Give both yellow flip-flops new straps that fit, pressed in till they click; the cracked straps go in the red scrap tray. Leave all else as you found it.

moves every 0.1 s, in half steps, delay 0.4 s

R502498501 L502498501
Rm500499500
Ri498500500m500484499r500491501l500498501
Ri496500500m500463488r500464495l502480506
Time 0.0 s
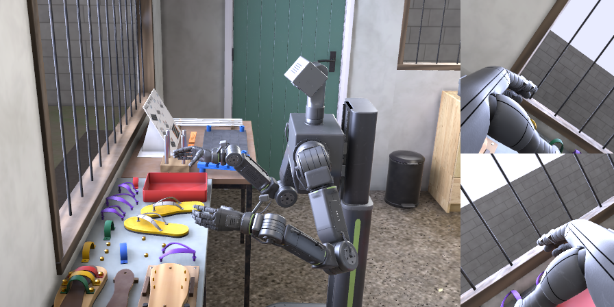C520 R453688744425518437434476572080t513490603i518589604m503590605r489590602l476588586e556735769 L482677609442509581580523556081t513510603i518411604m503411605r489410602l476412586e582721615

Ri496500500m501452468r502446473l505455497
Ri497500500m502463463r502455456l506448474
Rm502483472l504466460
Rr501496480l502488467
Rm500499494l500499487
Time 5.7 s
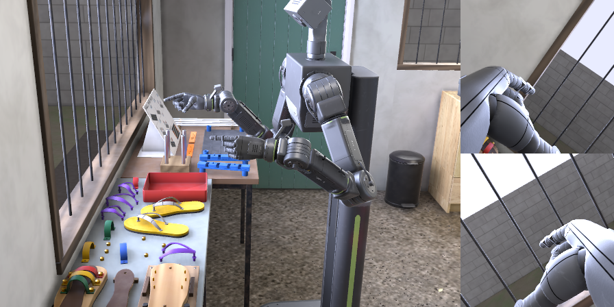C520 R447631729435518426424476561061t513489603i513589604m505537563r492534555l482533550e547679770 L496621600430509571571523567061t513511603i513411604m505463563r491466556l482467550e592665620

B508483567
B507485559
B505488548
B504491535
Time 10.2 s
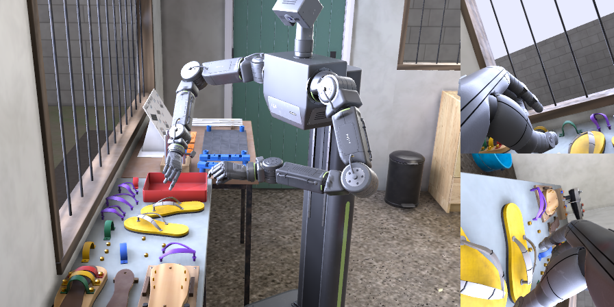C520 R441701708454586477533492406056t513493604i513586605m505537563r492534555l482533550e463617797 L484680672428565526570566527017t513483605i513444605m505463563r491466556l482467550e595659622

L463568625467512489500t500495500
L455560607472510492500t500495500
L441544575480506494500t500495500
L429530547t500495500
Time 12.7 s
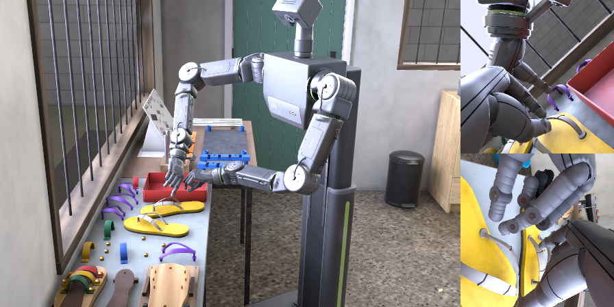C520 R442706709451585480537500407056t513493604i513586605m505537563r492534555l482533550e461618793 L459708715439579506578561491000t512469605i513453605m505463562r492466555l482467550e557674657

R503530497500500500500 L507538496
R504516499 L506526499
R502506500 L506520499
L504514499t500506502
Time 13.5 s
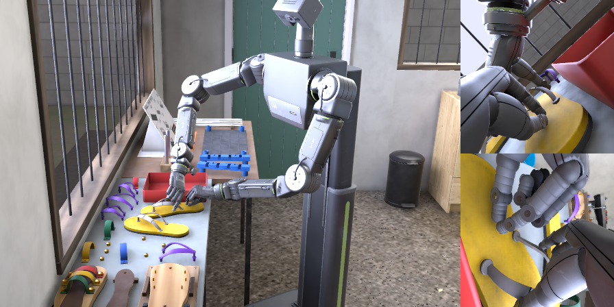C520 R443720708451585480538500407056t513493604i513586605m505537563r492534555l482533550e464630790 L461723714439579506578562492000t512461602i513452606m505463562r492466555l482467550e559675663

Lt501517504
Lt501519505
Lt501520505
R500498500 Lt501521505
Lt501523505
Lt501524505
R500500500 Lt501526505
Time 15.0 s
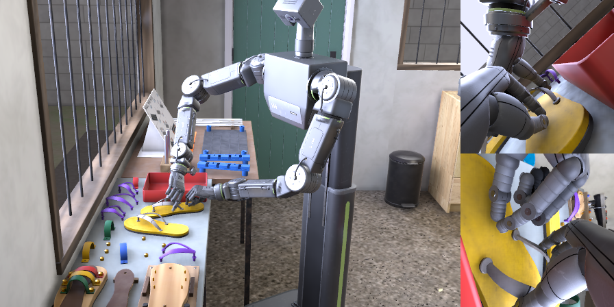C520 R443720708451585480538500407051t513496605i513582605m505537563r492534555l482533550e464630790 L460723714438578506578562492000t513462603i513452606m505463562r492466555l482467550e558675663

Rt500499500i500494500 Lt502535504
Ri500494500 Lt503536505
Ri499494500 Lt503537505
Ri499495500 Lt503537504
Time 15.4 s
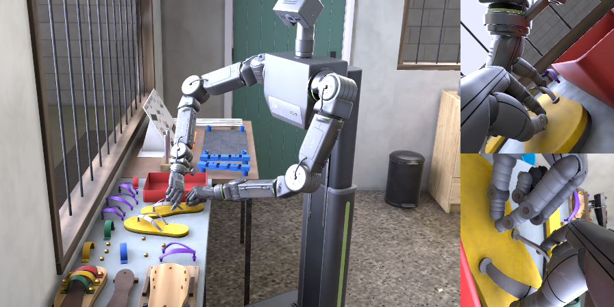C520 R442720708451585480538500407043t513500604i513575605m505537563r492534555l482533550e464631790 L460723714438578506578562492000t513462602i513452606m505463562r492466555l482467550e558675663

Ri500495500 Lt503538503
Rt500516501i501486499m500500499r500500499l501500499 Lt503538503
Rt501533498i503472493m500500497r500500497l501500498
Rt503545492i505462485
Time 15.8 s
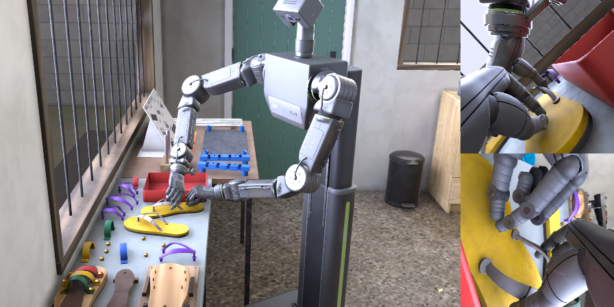C520 R443720708451585480538500407042t513498604i513569605m505537563r492534555l482533550e464631790 L461723714438578506578563492000t513462603i513452606m505463562r492466555l482467550e558675663

Rm500500497l501500498 Lt503538504
Rt504543490i505463485m500500497r500500498l500500498
Ri504465486r500500498
R502494501i504465487m500500497r500500498l500500498
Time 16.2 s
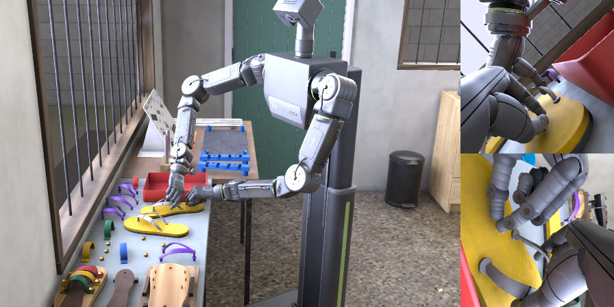C520 R442720708451585480538500407035t512502605i513564605m505537561r492534554l482533549e464631790 L460723714438578506578562492000t513463601i513452606m505463562r492466555l482467550e558675663

R504488499
R504480499t504540491m500500497r500500498l500501498 Lt503537504
R502478500
R500474500
R500472500m500501498r500501498l500501498
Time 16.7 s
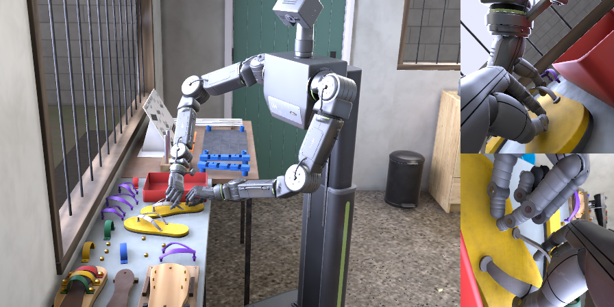C520 R442720708451585480538500408032t512506604i514563603m505537557r492534551l482533547e464631790 L460723714438578506578562492000t513463601i513452605m505463562r492466555l482467550e558675663

R500472500 Lt503536505
R500478500
Lt504535505
Rr499501499
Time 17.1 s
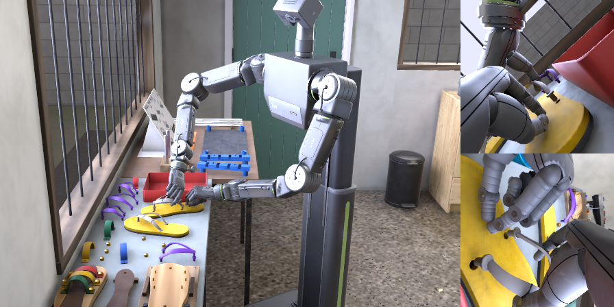C520 R443717708451585480538500408031t513506604i514564603m505537554r492534549l482534545e463628791 L460723714438578506578562492000t514463601i513452605m505463562r492466555l482467550e558675663

hold
hold
hold
Lt503536504
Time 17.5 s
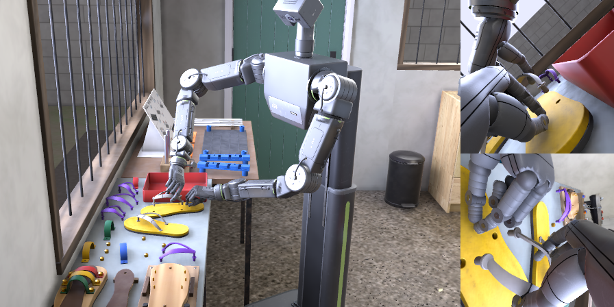C520 R443712708451585480538500407032t513506604i513564603m505538553r492535548l482535543e462624791 L460723714438578506578563492000t514463602i513452605m505463562r492466555l482467550e558675663

hold
Lt503537504
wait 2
R500488502 L504508499
R500472502 L506500499500500500500
R499450513 L514482497
R498436525500504500500 L523466495t502535503
R495442559500508500500 L526456480500504500500
R491460592500514500500 L524458462500510500500t498521500
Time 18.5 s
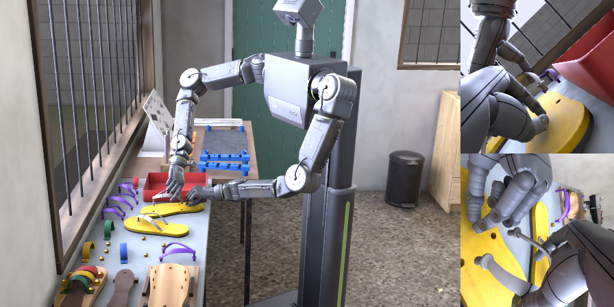C520 R442712708451585480538500407032t513506604i513564603m505538553r491535547l482535543e462624791 L460723714438578506578562492000t514464602i513452605m505463562r492466555l482467550e558675663

R485480622500518502500 L507466433498520500500t497509500
R481492638500520502500 L491476408498530500500t497485501
R480500646500520500500 L476484388498536500500t497475499
R480504646500520500500 L470490380500538500500t498475498
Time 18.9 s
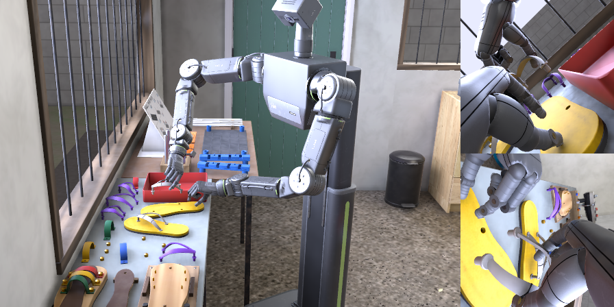C520 R441702715451585481535500406032t513506604i513564603m505538553r491535547l482535543e462615796 L463717712438578507578562492021t517491606i513453605m505463562r492466555l482467550e562676659

R483514633500520500500 L468490378500538500500
R485526614502516500500 L470494378500538498500
R490546580502510500500 L474498387499536496500
R492564547502506501500 L477502399500532498500
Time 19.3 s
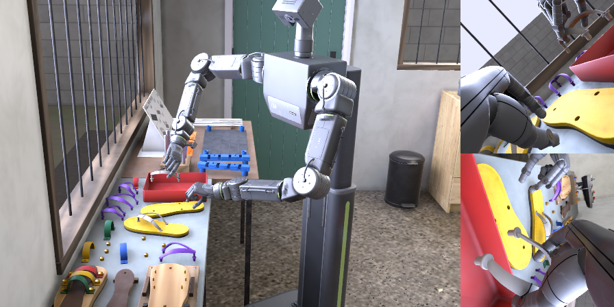C520 R437701739448585487524500403032t513506604i513564603m505538553r491535547l482535543e473612814 L461713696440578517575562478009t513480606i513453605m505463562r492466555l482467550e563671643

R499576521500504502500 L471502418500528500500t500499500
R502578508 L463506439500520500500
R504564501 L463506463500514500500
R506544499 L470506486
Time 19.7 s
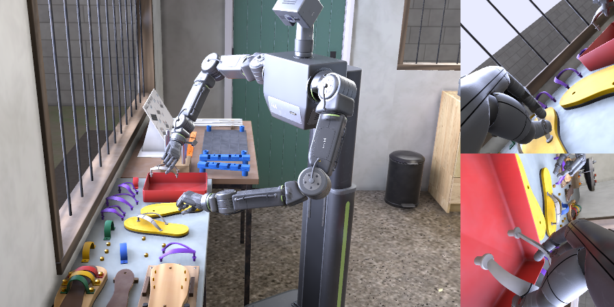C520 R434706758448585492516500401032t513506604i513564603m505538553r491535547l482535543e483613824 L456712676446579530569562461000t512469604i513453605m505463562r492466555l482467550e564670639

R506524499 L483504498
hold
L500500498
Rt506538491i505464488r500501500
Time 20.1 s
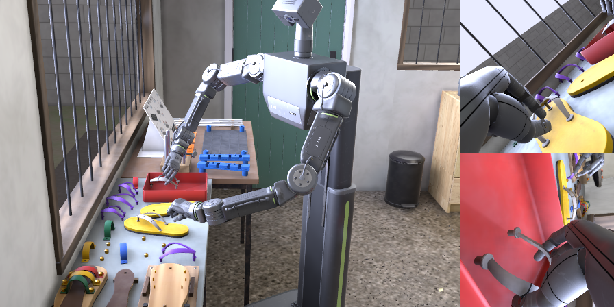C520 R434719759447585492514500401032t513506604i513564603m505538553r491535547l482535543e484624822 L450713666450579537563562454000t512468604i513453605m505463562r492466555l482467550e555667641

hold
Rt506537492i505466489
Rt502518499i502482497
R504506499500500498500t500499500i501499500r500499500
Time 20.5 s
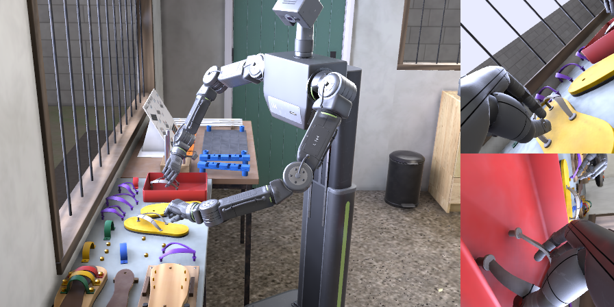C520 R434720759447584493514500401032t512506604i513564603m505538553r491535547l482535543e485626822 L448714666450579537563562453000t512468604i513453605m505463562r492466555l482467550e551666643

Rt500499500i501500500
R503506497t500499500i501500500
R502506500t501498500i501500500
Rt501497500i501501500
R502504501t502492500i501511501m500500502r500499502l500499503
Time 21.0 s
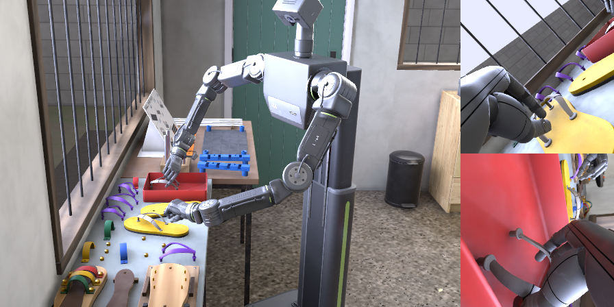C520 R434720759447585493514500401034t511505604i512565604m505538553r491536547l482535543e485626822 L448714666450579536563562453000t512468604i513453605m505463562r492466555l482467550e551666643

R503504503t503487500i501520501m500499507r500499505
Rt502487499m500499506r500499504l501498503
R501502506t500495500i500508500m499499509l501499504
R501498504t499502500m499500507r500500502
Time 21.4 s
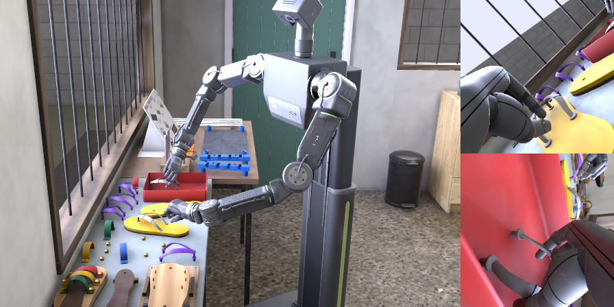C520 R434721759448585492514500401038t511502604i512568604m505538553r491535547l482535543e484627821 L448714666450579536563562453000t512468604i513453605m505463562r492466555l482467550e551666643

R503494503t499503501m499501506l500500503
R502480500m500501504r500500502
R503458497m501500500r500500502
R506438490498504500500m500499497
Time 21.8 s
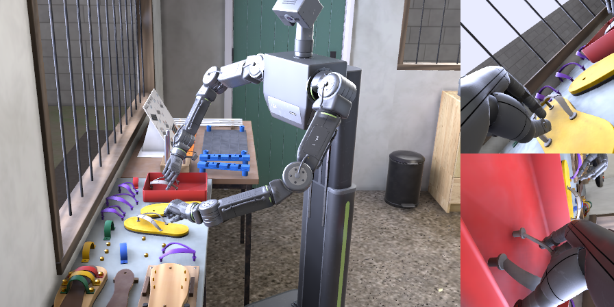C520 R434721760448585492514499401060t513489603i513587605m505537560r492534551l482533547e485627821 L448714666450579536563562453000t512468604i513453605m505463562r492466555l482467550e551666643

R512424479496508499500m500499496r500500502
R516432463491514498500r500500501
R520452452489518496500
R523474448487520497500
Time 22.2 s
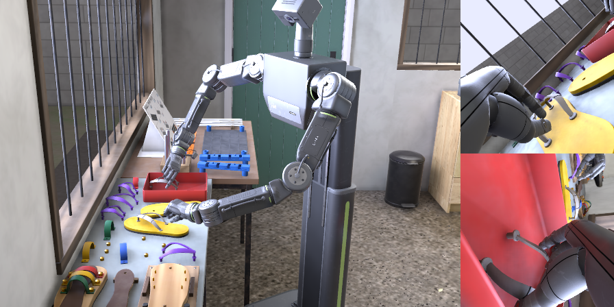C520 R434719760448585492514500401057t512492604i513586605m505537566r492534554l482533550e485624822 L448714666450579536563562453000t512468604i513453605m505463562r492466555l482467550e551666643

R523482448485520497500
R526484443485522497500
R534484414479532497500
R542484381472544496500
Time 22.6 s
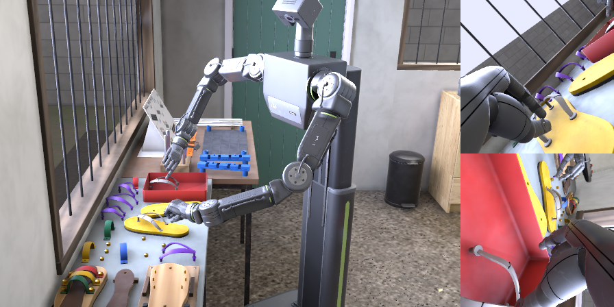C520 R436707755448585493507496400056t512492604i513586605m505536562r492534555l482533550e487619825 L448714666450579536563562453000t512468604i513453605m505463562r492466555l482467550e551666643

R536484360475548498500
R520488354483542498500e549664400
R494494349498530499500
R474500344512518497500
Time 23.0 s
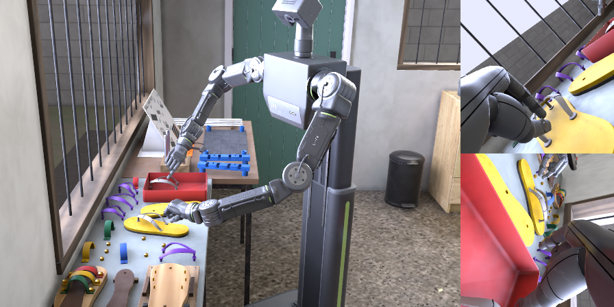C520 R441705744450586492493487401056t512492604i513586605m505536562r492534555l482533550e492629826 L448714666450579536563562453000t512468604i513453605m505463562r492466555l482467550e551666643

R461502341520510499500
R455502340524506499500
R455504342526506498500
R455506348524506499500
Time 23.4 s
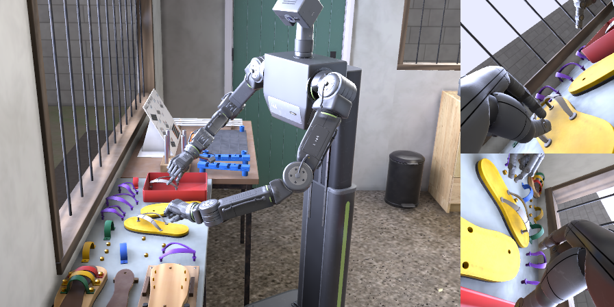C520 R444703720450586496467477408056t512492604i513586605m505536562r492534555l482533550e501656811 L448714666450579536563562453000t512468604i513453605m505463562r492466555l482467550e551666643

R464516369520504499500
R471528400516504500500
R482536440511502502500
R492538473
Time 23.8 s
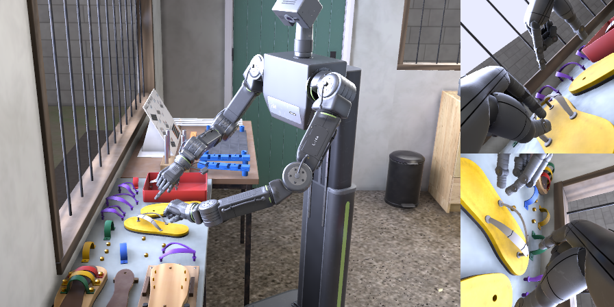C520 R437705693452587511461489409056t512492604i513586605m505536562r492534555l482533550e492668780 L448714666450579536563562453000t512468604i513453605m505463562r492466555l482467550e551666643

R498526492
hold
hold
hold
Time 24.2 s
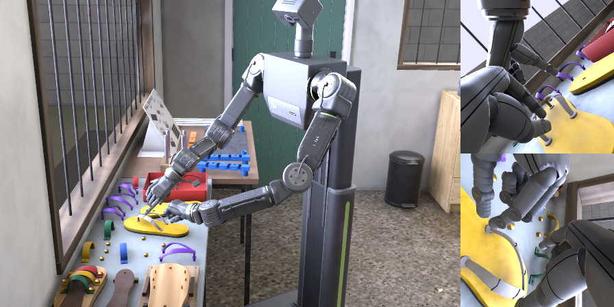C520 R431709674453586522458500409056t512492604i513586605m505536562r492534555l482533550e489667756 L448714666450579537563562453000t512468604i513453605m505463562r492466555l482467550e551666643

R501506504 L501508504
R502514508 L501520506
R502526510500500502500 L502532508
R502534508 L502540508
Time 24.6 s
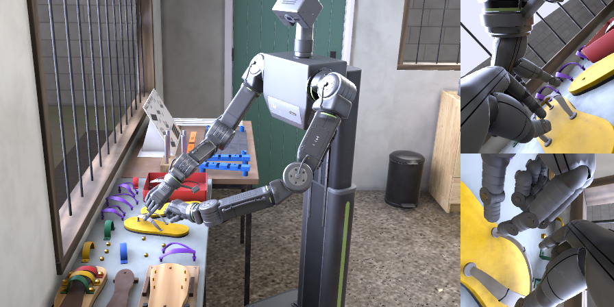C520 R431712673452585522458500409056t512492604i513586605m505536562r492534555l482533550e489667754 L448714666450579536563562453000t512468604i513453605m505463562r492466555l482467550e551666643

R503534503 L503538505
R502526501 L505532503
R502514501 L506524501
L506520501
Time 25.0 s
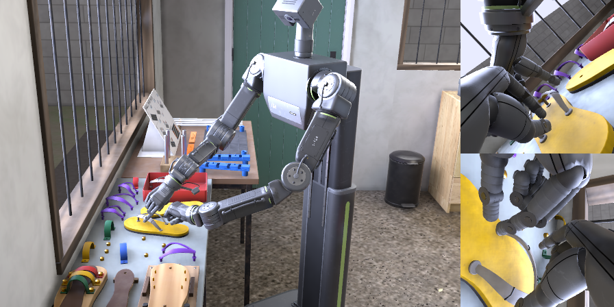C520 R431715674452585522458500409056t512492604i513586605m505536562r492534555l482533550e490667754 L448717666450579537563562453000t512468604i513453605m505463562r492466555l482467550e550666645

Lt500508503
L502510501500500498500t500511504
Lt500514505
Lt500516505
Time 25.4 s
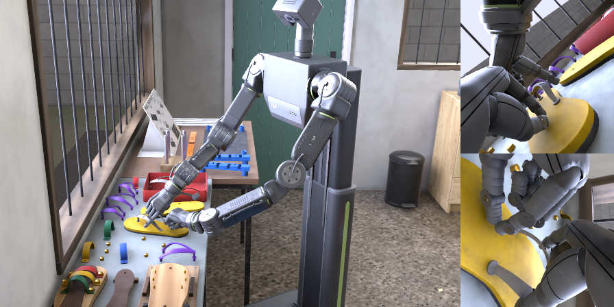C520 R431720674452585522458500409056t512492604i513586605m505536562r492534555l482533550e491668753 L448722667450578537563562453000t512462602i513452606m505463562r492466555l482467550e546666649

Lt500519505
Rt500504500i499496500 Lt501520505
Rt500506500i499493500 L501512504t501522505
R499500502500498500500t500506500i500494500 L501518504t501524505
Rt500505500i500494500 Lt500526505
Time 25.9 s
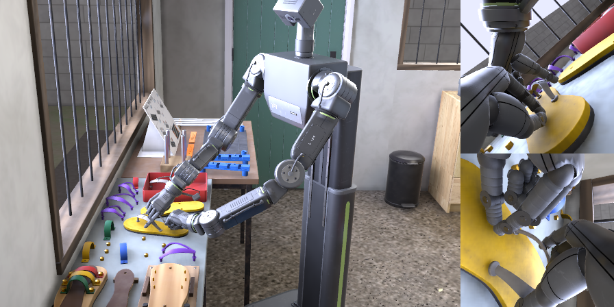C520 R431720674452585522458500409056t512492604i513586605m505536562r492534555l482533550e491668753 L448723666450578537563562454000t513459602i513450606m505463562r492466555l482467550e545666649

Rt500506500i500494500 Lt500528506
Rt500506500i500493500 Lt500530506
Rt500506500i500494500 L503516503t500532506
Rt500501500i500498500 Lt500534506
Rt501516500i502484500m500500499r500500499l500500499 Lt500536506
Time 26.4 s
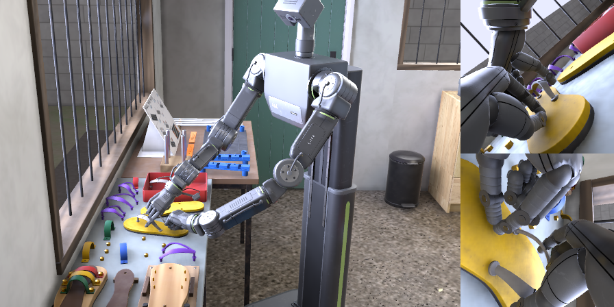C520 R431720674451585522459500409046t512499604i512579605m505536562r492534555l482533550e491668753 L448724666450578537563563454000t513459601i513450606m505463562r492466555l482467550e544665650

Rt502532496i503469495m500500497r500500497l501500498 Lt500537506
Rt503543489i505459488 Lt500539505
Rm500500497l501501498 Lt500540505
Rt503543487i506461487m500500497r500500498l501500498 Lt499541504
Rr500500498
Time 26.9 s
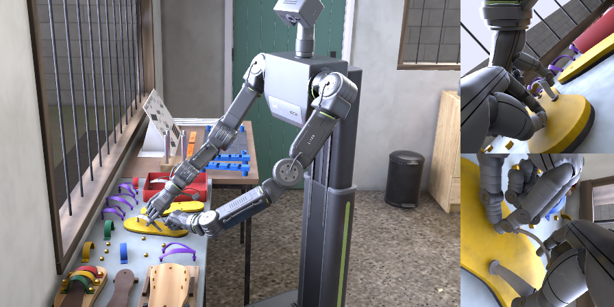C520 R431720674451585522459500409038t513504604i513572605m505536562r492534555l482533550e491668753 L448723666450578537563563454000t514459601i513451606m505463562r492466555l482467550e543665650

Rt502542488i506463489m500500497r500500498l500500498 Lt499541504
hold
Rm500500497r500500498l500500498
R500496498
R500492498
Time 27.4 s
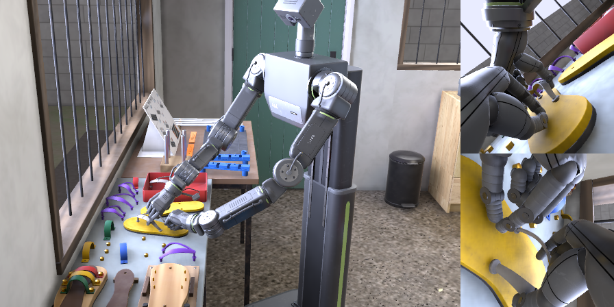C520 R431720675451585522459500409032t513507604i511567603m505536558r492534552l483533547e491668753 L448723666450578538563563454000t514461601i513451606m505463562r492466555l482467550e543665650

R500486498m500501499r500501498l500501499
R500482500 Lt500540504
R500476500
R500472502 Lt500539504
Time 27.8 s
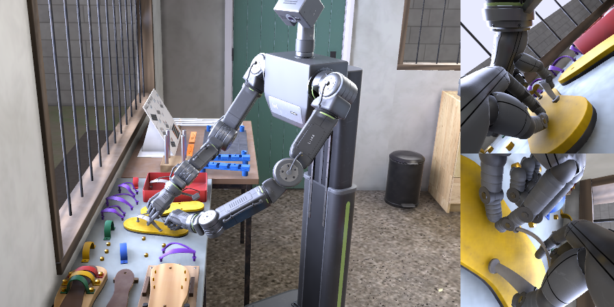C520 R431720675451585522459500409032t514507604i513568604m505536554r492533549l482533544e491668753 L448723666450578538563563454000t514461602i513451606m505463562r492466555l482467550e543665650

R499472502
R499476502
R498484500 Lt499538504
Rt506541488i503462488m500501499r500501499l500501499 Lt500538504
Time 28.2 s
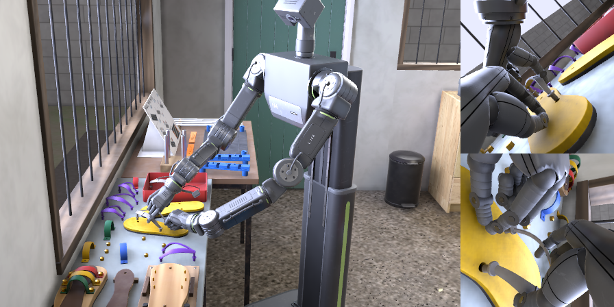C520 R431716674451585522459500409032t512508604i514568604m505537553r492534548l482534544e490667754 L448723666450578538563563454000t514460602i513451606m505463562r492466555l482467550e543665650

hold
hold
hold
R500488500 L505510503t500546503i499494500
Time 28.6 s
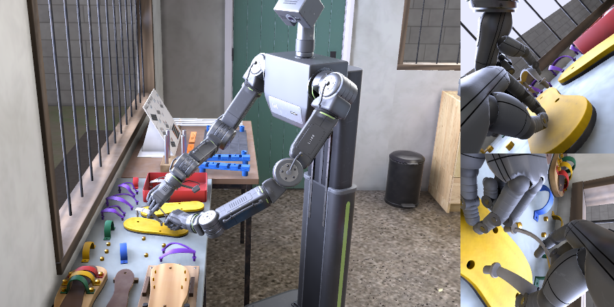C520 R431712674451585522459500409032t510508604i515568604m505537553r492534548l482534544e489667755 L448723666450578538563563454000t514460601i513451606m505463562r492466555l482467550e543665650

R500472502 L506502501t501552501i500488500
R503450512500498500500 L511488493500500500500t502557498i500483500e528508477
R510438526500494500500 L521472485t503559496i500483500e544510461
R524444558500486500500 L528454481t503554494e558508448
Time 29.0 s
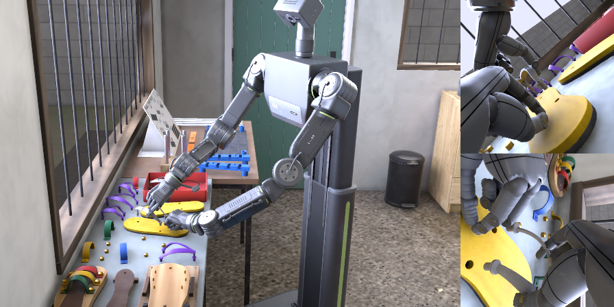C520 R431712675451585522459500409032t513508604i512568603m505538553r492535547l482535543e489667755 L448723666450578537563563454000t514461601i513451606m505463562r492466555l482467550e543665650

R537462590500478500500 L534440478t501545492e562502440
R546480621500472500500 L538428471t499531492e564492432
R552492638500468498500e505464671 L544416461t497508496e565482427
R555498648501466498500 L562422439t495482504e575476423
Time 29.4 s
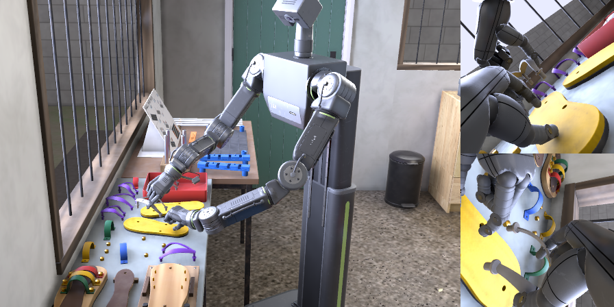C520 R431704677451585521461500408032t513508604i512568603m505538552r492535547l482535543e488667758 L448718666450578538563563454022t517483606i513433606m505463562r492466555l482467550e548666646

R557502651501466498500 L580432418t496476505e583472425
R559502649502466500500 L590446401t497479504e587470433
R558502647500466500500 L590452399t499486501e584468444
R557502647500466500500 L573464415e565472460
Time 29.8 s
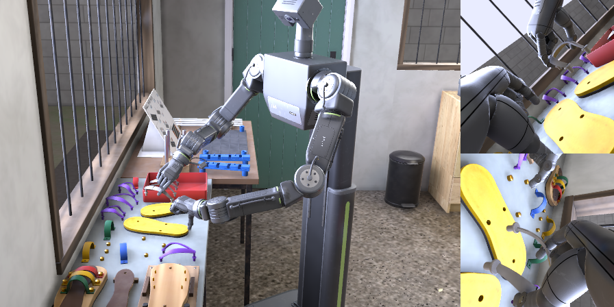C520 R438700694448585513474499403032t513508604i512568603m505538552r492535547l482535543e488664782 L454708660450578537563562454060t517519599i513430606m505463562r492466555l482467550e559665635

R554506646500466498500 L552474441e545480473
R546520629501470498500 L530486469e524490486
R538538604501476498500 Le511496493
R525564566501484498500
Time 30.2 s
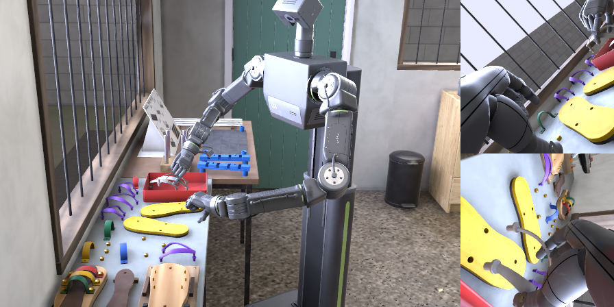C520 R448700723446584501497500400032t513508604i512568603m505538552r492535547l482535543e491648812 L470697643450578537563562454034t513494605i513430606m505463562r492466555l482467550e575660622

R516582535
R509584514
R505572505
R504548501
